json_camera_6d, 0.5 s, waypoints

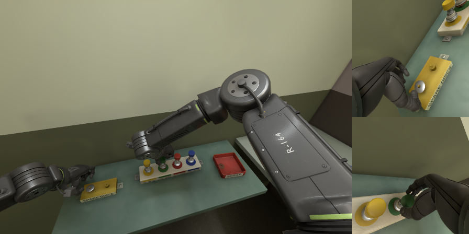R -55 178 580, -1 83 56, 49 -48 73, 32, tips 13 17 104, 20 62 106, 5 61 105, -8 34 56, -18 33 49. L -330 251 519, 0 83 56, -14 56 -82, 23, tips 13 -14 90, 14 -64 92, 5 -37 62, -8 -34 55, -18 -33 50. Base. Camera 1317, 0 -83 -56
{"right": {"position": [-0.055, 0.178, 0.580], "rotation": [-0.872, -0.277, 0.403, 0.489, -0.482, 0.727], "gripper": 0.032, "thumb": [0.013, 0.017, 0.104], "index": [0.020, 0.062, 0.106], "middle": [0.005, 0.061, 0.105], "ring": [-0.008, 0.034, 0.056], "little": [-0.018, 0.033, 0.049]}, "left": {"position": [-0.330, 0.251, 0.519], "rotation": [0.990, 0.077, -0.114, -0.138, 0.558, -0.818], "gripper": 0.023, "thumb": [0.013, -0.014, 0.090], "index": [0.014, -0.064, 0.092], "middle": [0.005, -0.037, 0.062], "ring": [-0.008, -0.034, 0.055], "little": [-0.018, -0.033, 0.050]}, "base": [0.000, 0.000, 0.000]}

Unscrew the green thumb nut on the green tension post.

{"right": {"position": [-0.057, 0.175, 0.579], "rotation": [-0.546, -0.474, 0.691, 0.838, -0.306, 0.452], "gripper": 0.009, "thumb": [0.013, 0.022, 0.104], "index": [0.020, 0.050, 0.106], "middle": [0.005, 0.054, 0.105], "ring": [-0.008, 0.034, 0.055], "little": [-0.017, 0.032, 0.050]}, "left": {"position": [-0.330, 0.251, 0.519], "rotation": [0.990, 0.078, -0.114, -0.138, 0.559, -0.818], "gripper": 0.024, "thumb": [0.013, -0.014, 0.091], "index": [0.013, -0.064, 0.092], "middle": [0.005, -0.037, 0.062], "ring": [-0.008, -0.034, 0.055], "little": [-0.018, -0.033, 0.050]}, "base": [0.000, 0.000, 0.000]}
